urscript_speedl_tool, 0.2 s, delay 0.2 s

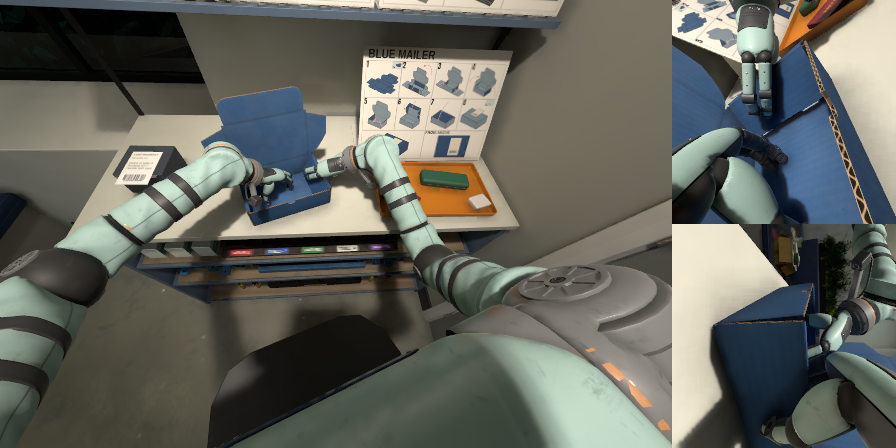R -25 494 463, -36 77 53, -91 -16 -39, 25, tips 13 29 105, 18 68 106, 3 64 106. L -132 516 398, 0 100 0, -66 0 -75, 65, tips 12 -2 104, 18 -79 105, 3 -80 104. Base. Camera 530, 5 86 51, 100 -6 0

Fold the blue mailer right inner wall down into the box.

speedl(in_tool([0.000, 0.000, 0.000, 0.00, 0.00, 0.00]), a=5) # right
rq_move(254) # right
set_thumb([0.010, 0.094, -0.049]) # right
set_index([0.002, -0.068, -0.018]) # right
set_middle([0.000, -0.036, -0.015]) # right
speedl(in_tool([0.000, 0.000, 0.000, 0.00, 0.00, 0.00]), a=5) # left
rq_move(51) # left
set_thumb([0.000, 0.000, 0.000]) # left
set_index([0.000, 0.000, 0.000]) # left
set_middle([0.000, 0.000, 0.000]) # left
set_base([0.000, 0.000, 0.00])
